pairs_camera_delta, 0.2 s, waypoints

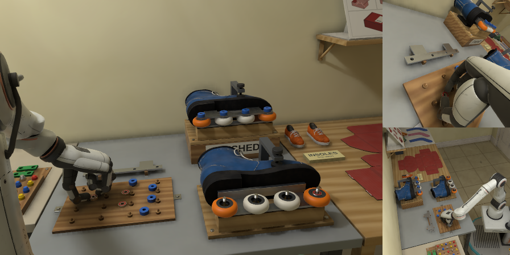R -269 198 890, 5 92 38, 80 -26 54, 4, tips 24 47 155, 26 83 157, 9 62 91, -14 59 81, -31 58 73. Base. Camera 516, -5 -92 -38

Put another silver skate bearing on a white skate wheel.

position x=+0 y=+0 z=-1 grip=-4 thumb thumb_x=+1 thumb_y=+11 thumb_z=-5 index index_x=+2 index_y=-9 index_z=-5 middle middle_x=+0 middle_y=+2 middle_z=-2 ring ring_x=+0 ring_y=+2 ring_z=-2 little little_x=+0 little_y=+1 little_z=-1
